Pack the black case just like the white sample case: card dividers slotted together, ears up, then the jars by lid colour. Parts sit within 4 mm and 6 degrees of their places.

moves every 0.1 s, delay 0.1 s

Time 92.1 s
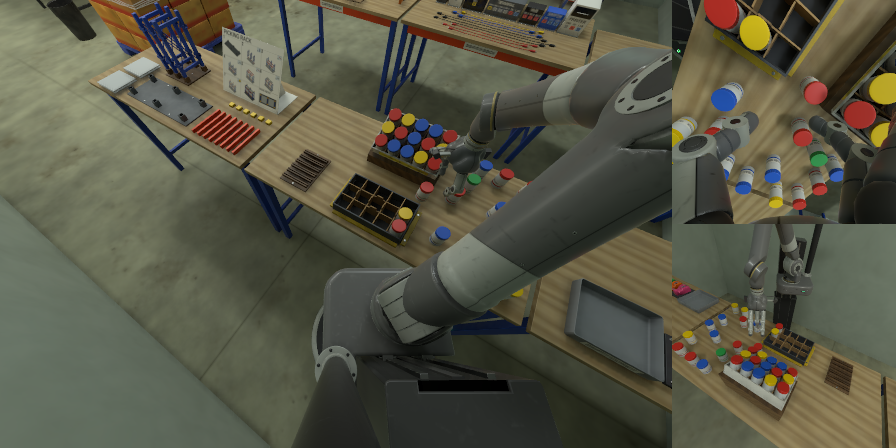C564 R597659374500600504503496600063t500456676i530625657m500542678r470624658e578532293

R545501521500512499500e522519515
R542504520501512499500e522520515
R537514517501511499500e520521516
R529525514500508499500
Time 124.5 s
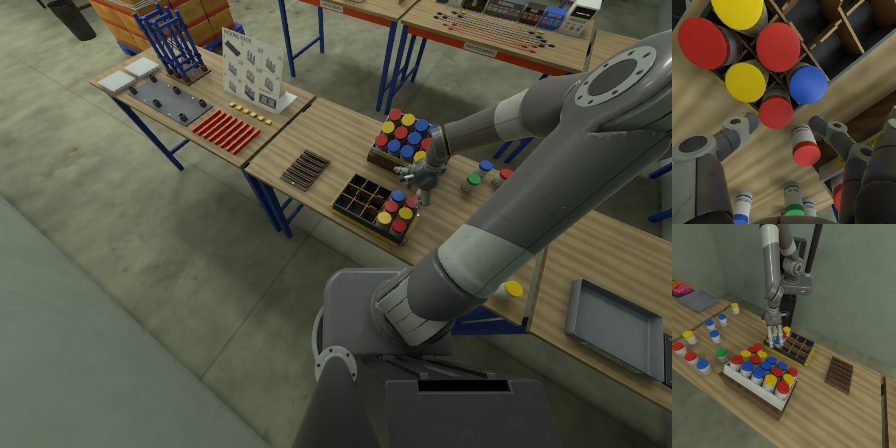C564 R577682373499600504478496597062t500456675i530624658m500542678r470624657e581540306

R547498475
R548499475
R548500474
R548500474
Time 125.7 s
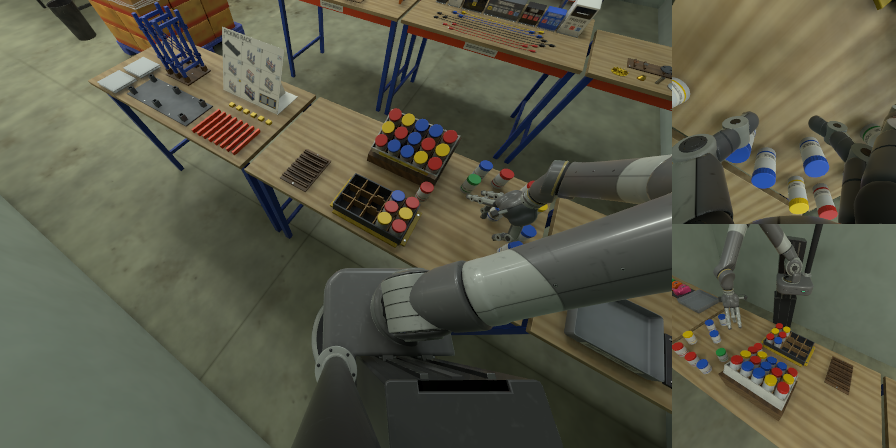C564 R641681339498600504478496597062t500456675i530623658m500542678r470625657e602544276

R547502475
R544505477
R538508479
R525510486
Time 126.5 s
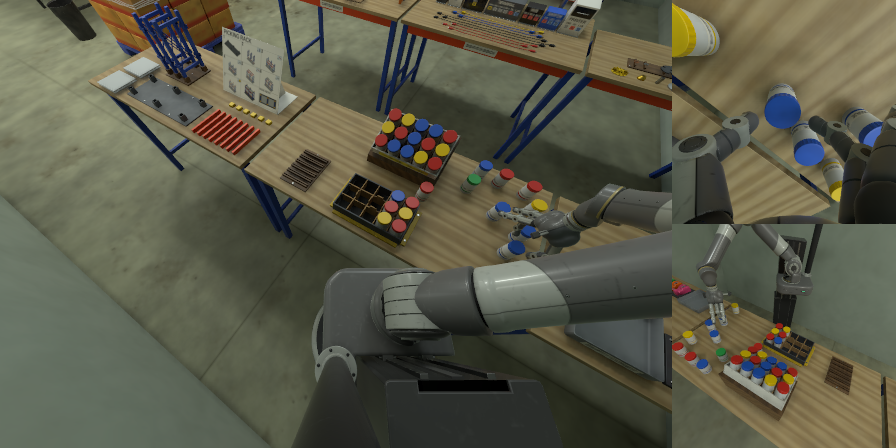C564 R667686325499600504478496597062t500456675i530623658m500542678r470625657e613555268

hold
R499503500e503503496
R499508500e505506496
R500513499501500500500e505507500
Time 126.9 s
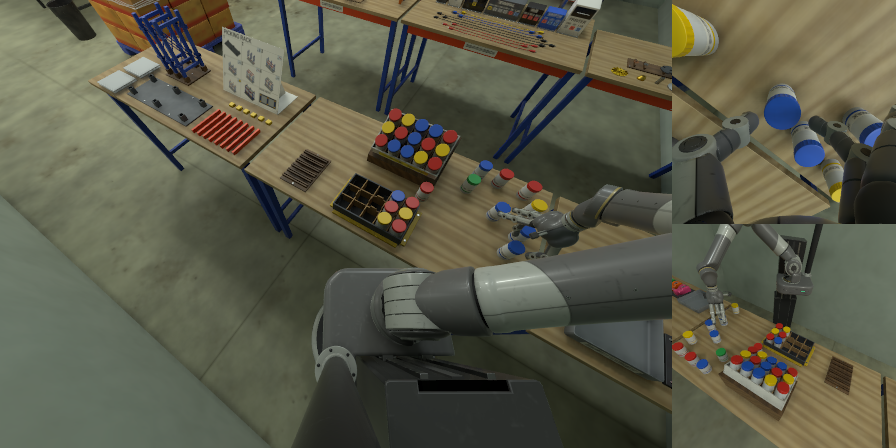C564 R667687325499600504478496597062t500456675i530623658m500542678r470625657e614555268

R499514500t500504500i500501499m500496500
R499512501t500506500m500494500
R500510500t500505500i500500499m500492499r500498502
Rt500502500i500502498m500498500r500499500
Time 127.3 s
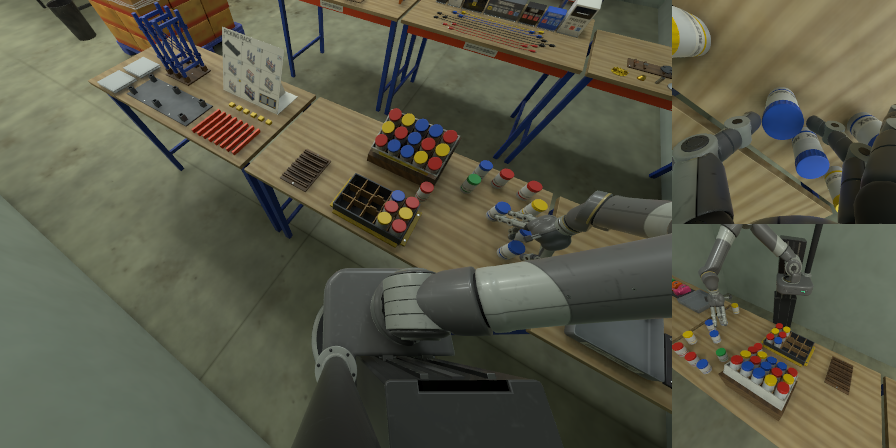C564 R666693325499600505478495597055t500460676i530623659m500538678r470625657e616558268

R500501500t500504500m500496500
Rt500504500m500501500
Rt500501500m500499500
Rt500507498i500501499m500487497r500503498
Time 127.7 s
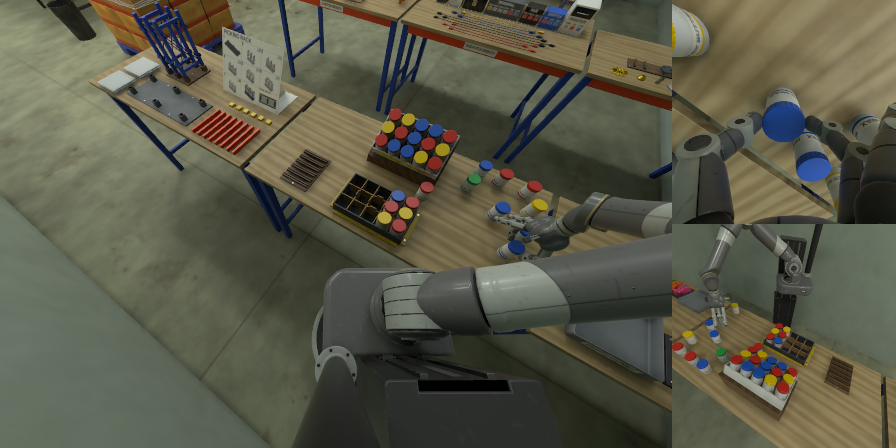C564 R667694325499600505478495597051t500462676i530622660m500536678r470619662e616559269

Rt500514496i500497503m500475493r500499500
R500499500t500518495i500493506m500471491r500495504
R500493500t500518495i500492506r500492506
R499485500t500520495i500492506m500471491r500492506
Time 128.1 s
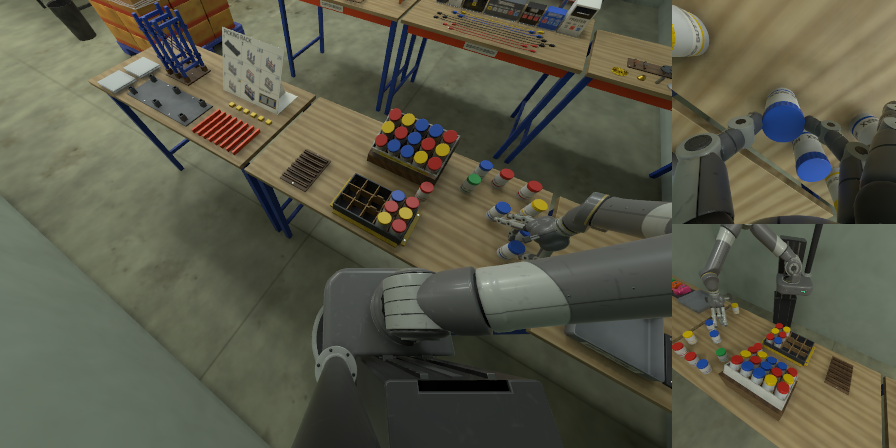C564 R666694325499600505478495597047t500463675i530617664m500533677r470617663e616559269

R495473501i500494505r500492505
R489463503i500493504r500492505
R479459506i500496503r500492505
R469461509i500499501r500492505
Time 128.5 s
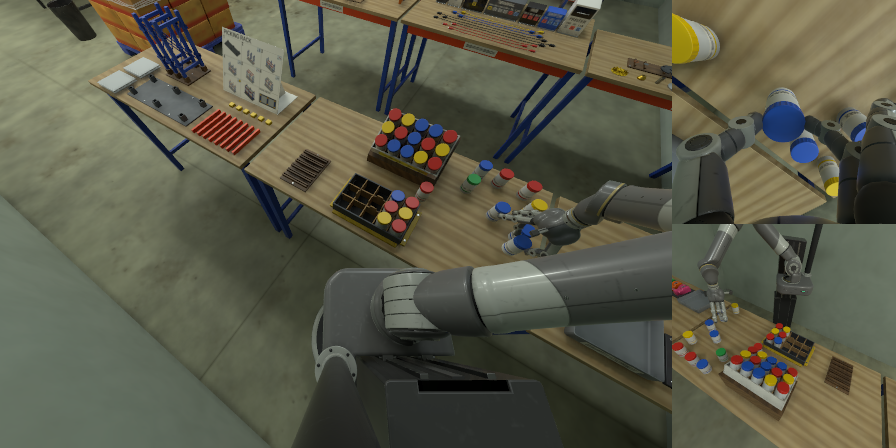C564 R663680326499600505478495597047t500464675i530607671m500533677r470607670e610552268

R460471511e473475499
R454482513
R451491514
R450496515
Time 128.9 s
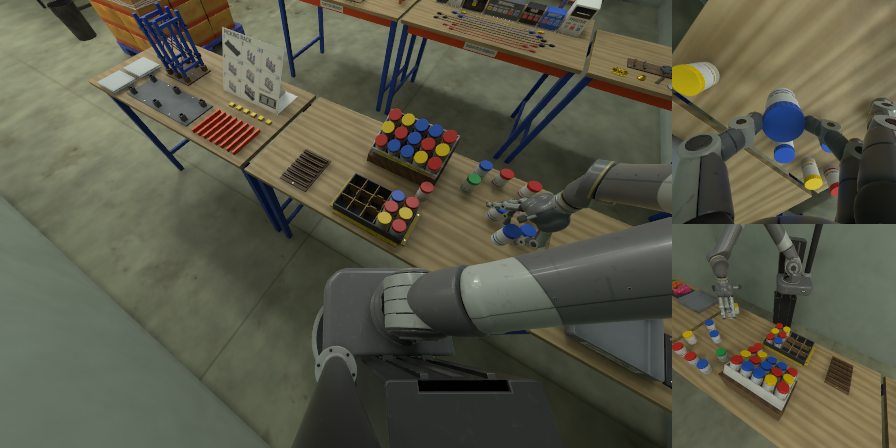C564 R644669331500600505478495597047t500464675i530608670m500533677r470600674e598539268

R450498515
R450499515500500501500
R450500514
R449500514e482490508
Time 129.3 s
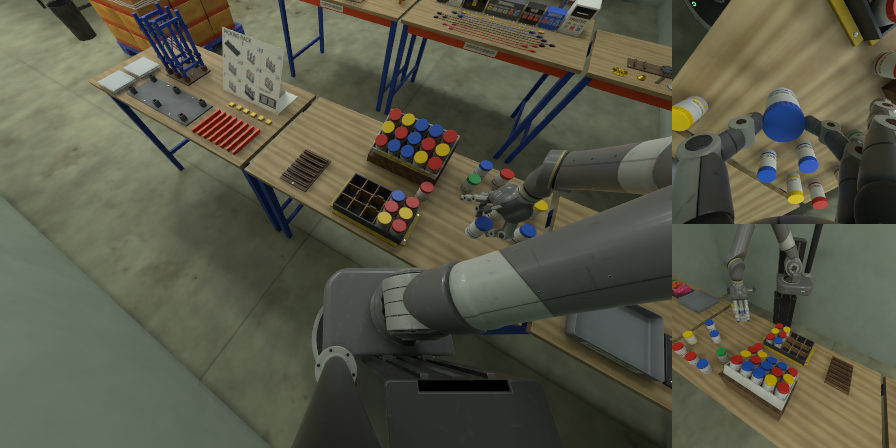C564 R622669338499600505478495597047t500464675i530608670m500533677r470600675e587532272

R449499515e483492508
R450499514
R450500514
R449500515
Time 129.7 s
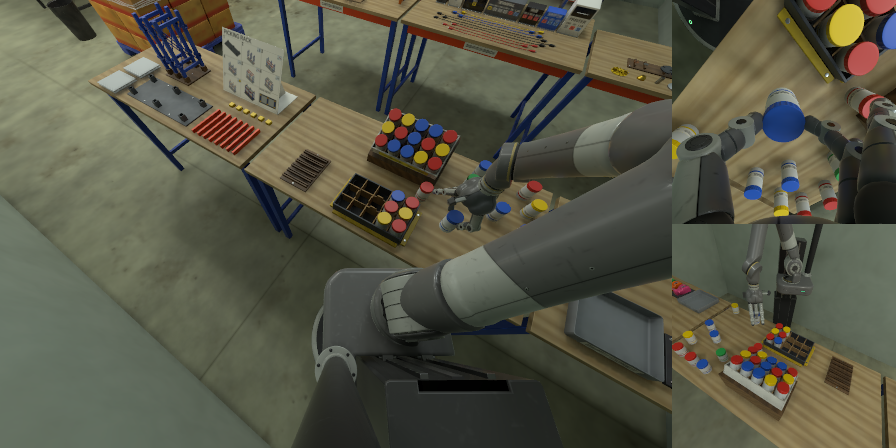C564 R599669344499600505478495597047t500464675i530608670m500533677r470600675e578528276

R449499515
R450499515
R450500514
R450500514
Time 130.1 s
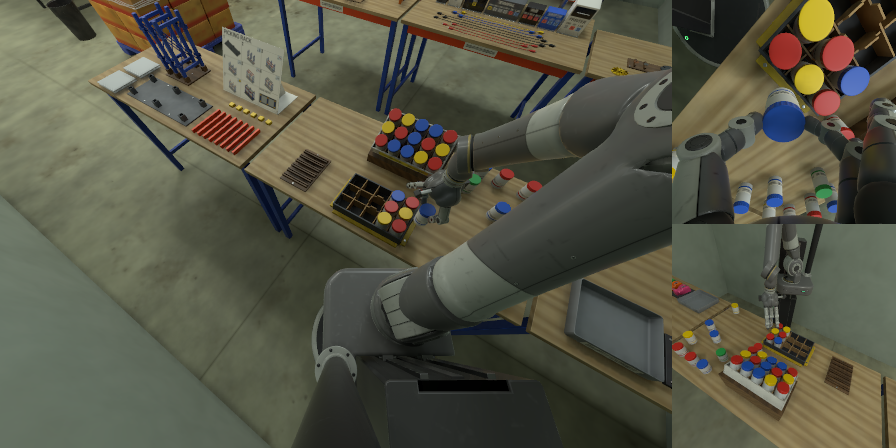C564 R576669351499600504478496597047t500464675i530608670m500533677r470600675e569526282

R450500514e491500513
R450499515e493501514
R450500515
R451501514
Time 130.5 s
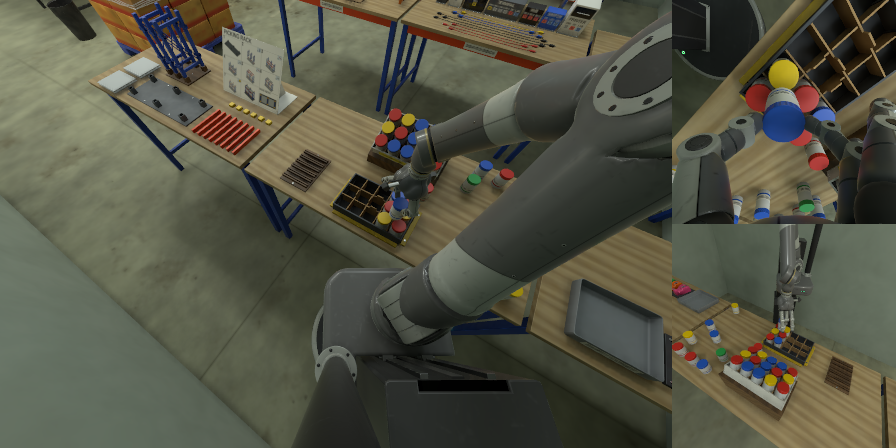C564 R553669357499600504478495597047t500464675i530608670m500533677r470600675e564525289

R456502512
R465502510
R477502507
R486502504
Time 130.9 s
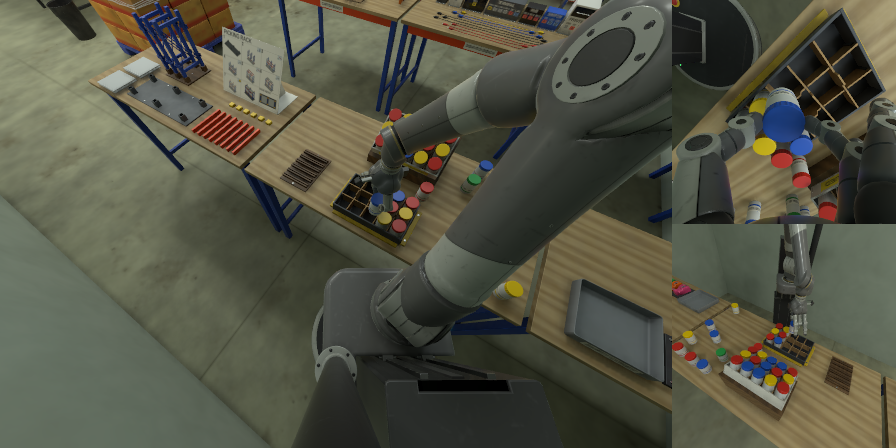C564 R536670362499600504478496597047t500464675i530608670m500533677r470600675e560527297

R493501502
R497501501
hold
hold
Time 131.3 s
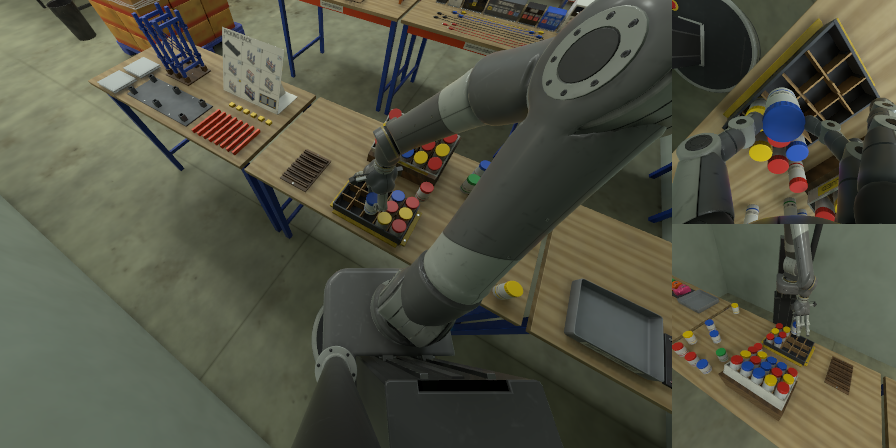C564 R533671363499600505478495597047t500464675i530608670m500533677r470600675e559528299

hold
R500504499
R500509499
R500512500
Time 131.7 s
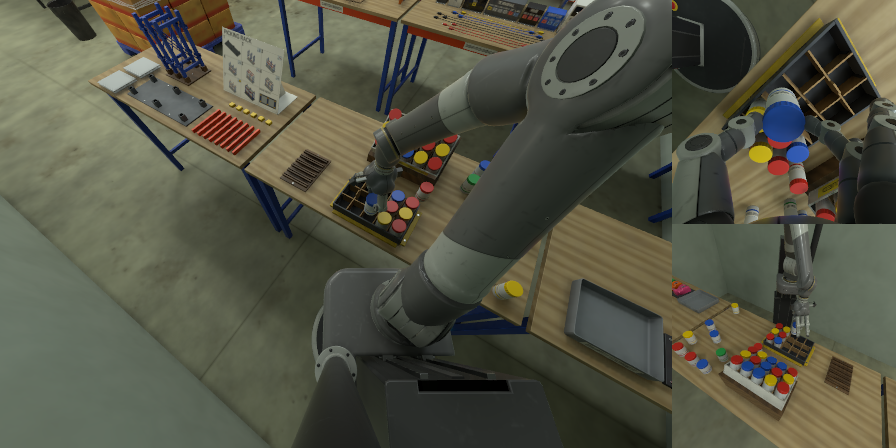C564 R533672363499600505478495597047t500464675i530608670m500533677r470600675e559528300

R501513500
R501514499
R500516499
R500517500
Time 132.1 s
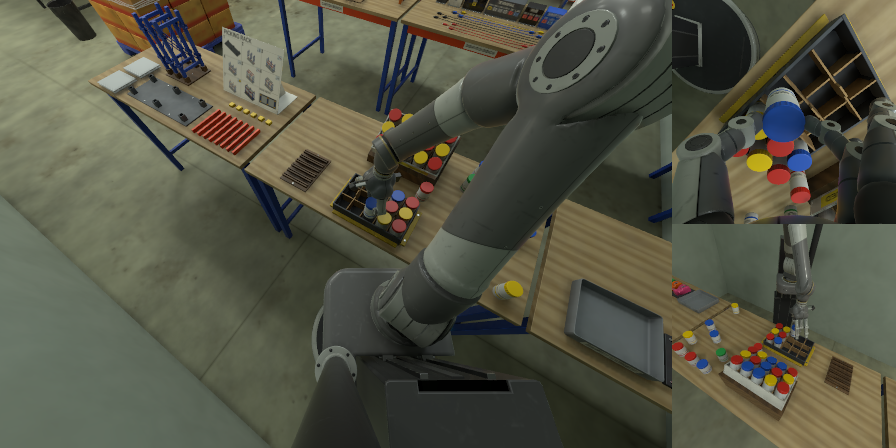C564 R533679363499600505478495597047t500464675i530608670m500533677r470600675e561531305

R500518500e503510516
R500521500e502511518
R500522499e498511519
R500517499e497509515
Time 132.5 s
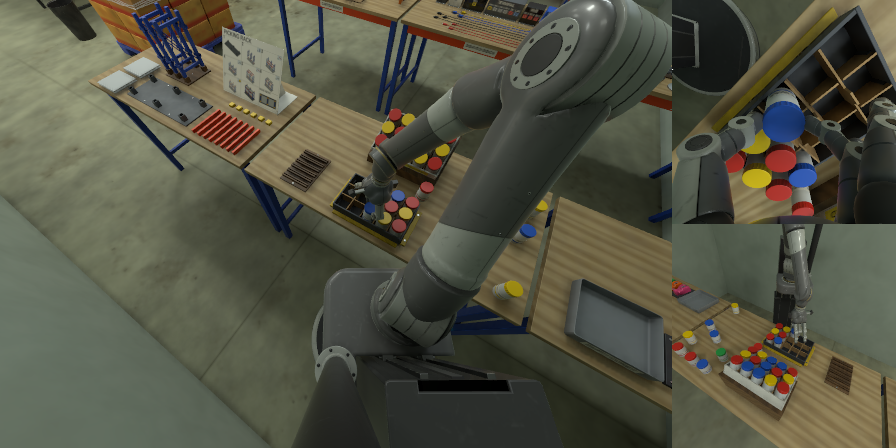C564 R533688363498600504478495597047t500464675i530608670m500533677r470600675e561535313

R500511500t500514497m500477494e497506510
R500505500t500505499m500492498e498503505
R500502500t500499500m500501500e499501501
Rt500498500m500502500
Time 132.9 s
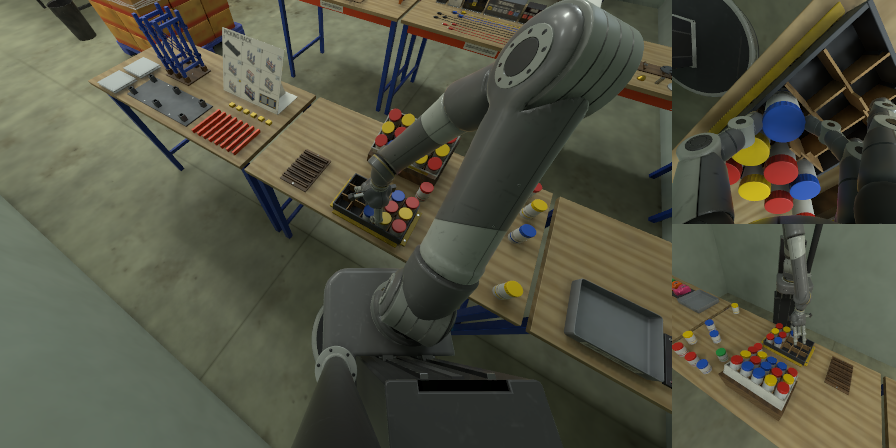C564 R533693363499600505478495597048t500463675i530608670m500534678r470600675e561538318

Rt500497500m500503500
Rt500496500m500503500
Rt500494500i500508494m500506500r500512493
Rt500496500r500514491
Ri500509493r500512492
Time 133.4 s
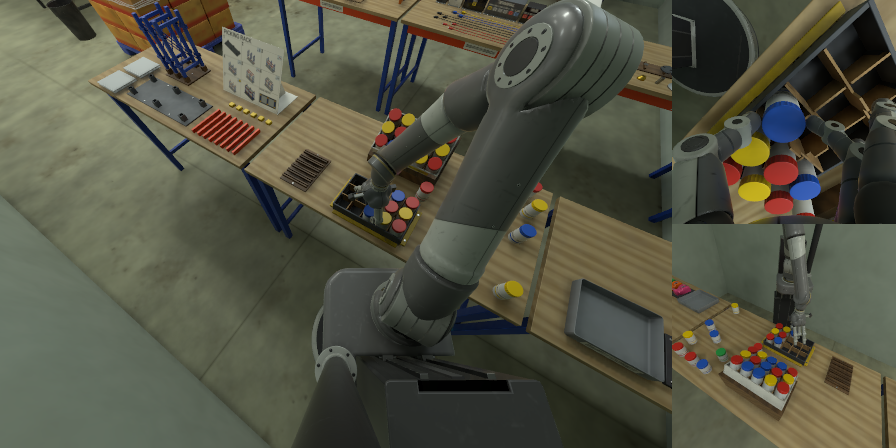C564 R533693363499600505478495597059t500458675i530612668m500540678r470607671e561538318

R500499500i500510492r500506496
R500494500i500508493r500514488
R502487499i500506495r500512490
R511478498
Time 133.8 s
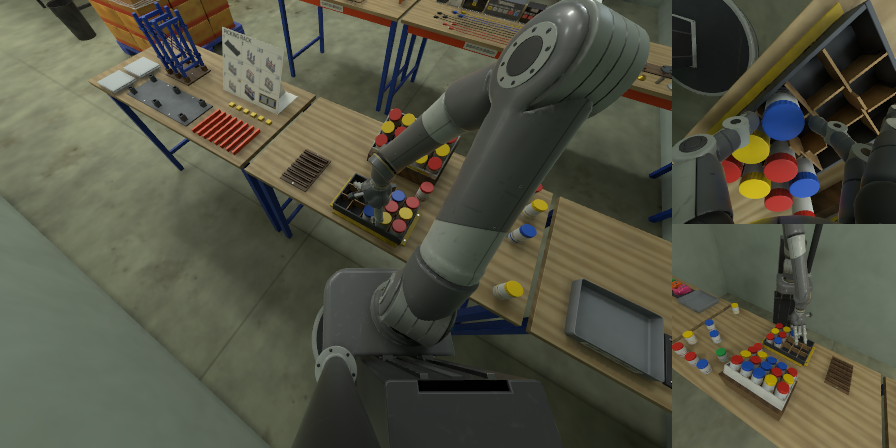C564 R533691363499600505478495597062t500457675i530622659m500542678r470618662e561537317

R523474497500499500500i500504497r500504497
R537481496499498500500i500502498
R548490495499498500500
R553496495
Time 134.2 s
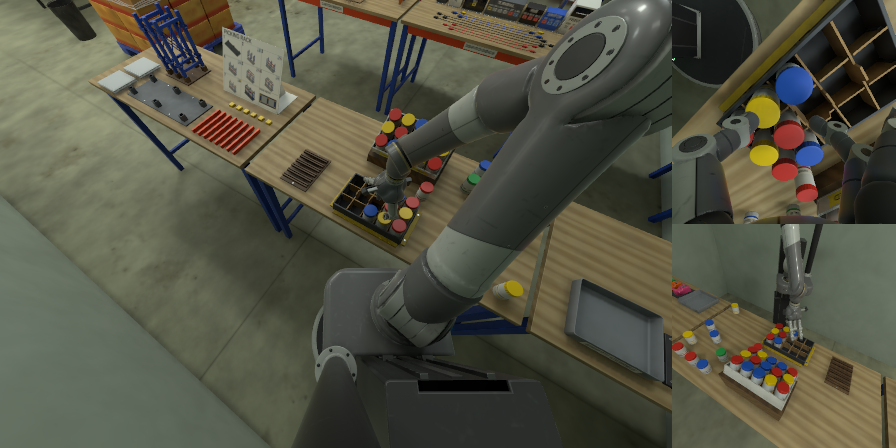C564 R546682361499600505476495597062t500456675i530624658m500542678r470625657e565532306

R553499495500499500500i500502498e525502483
R552500494500498500500i500503497e526504484
R553500494e524505485
R553500496500498499500e522506486
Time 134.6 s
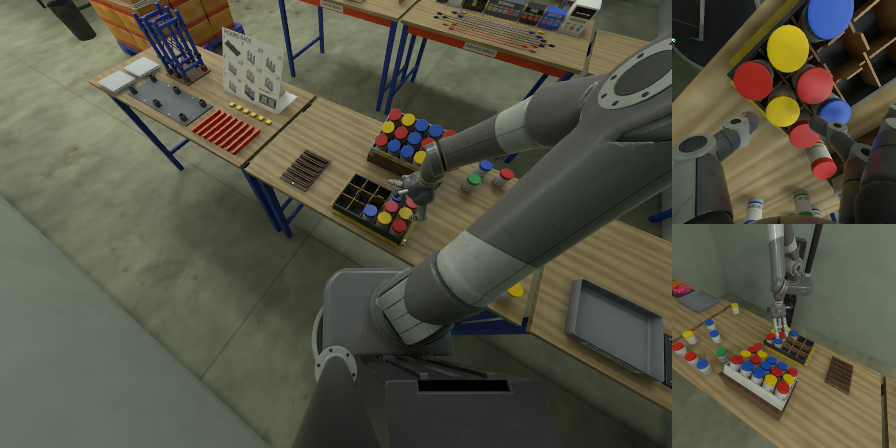C564 R569681359498600505473495596062t500456675i530622659m500542678r470625657e576533297

R553500497500498499500
R553500498499498499500
R553500500
R553500501500499500500
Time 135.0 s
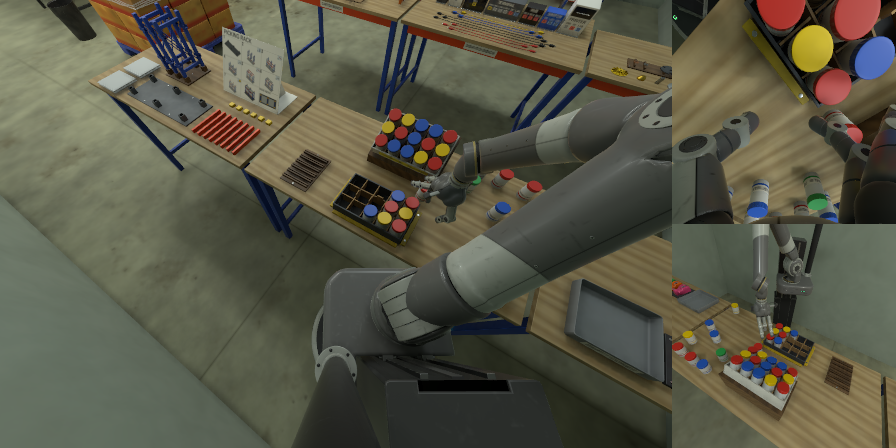C564 R593681358498600504470496595062t500456675i530622659m500542678r470625657e587536291

R552500502500498500500
R552500503500498499500e523516493
R552500505500498499500
R553500507
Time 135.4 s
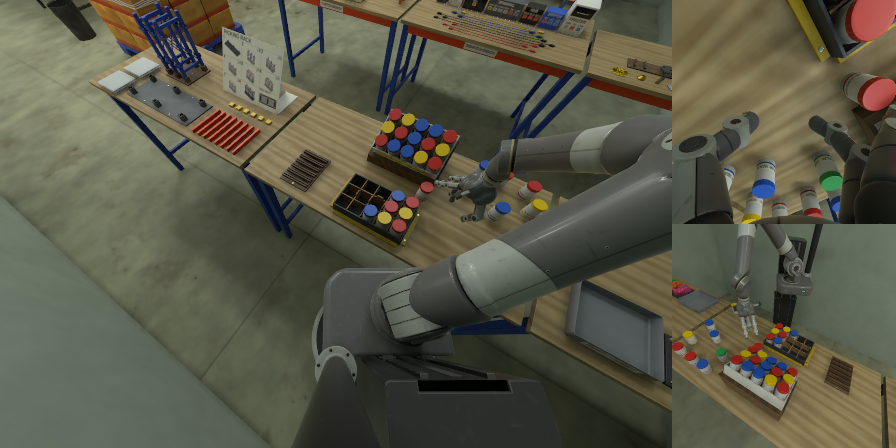C564 R617681359498600504467496594062t500456675i530622659m500542678r470625657e598543288

R553500508500499499500
R552500509500498499500
R551500509
R552502509500499499500
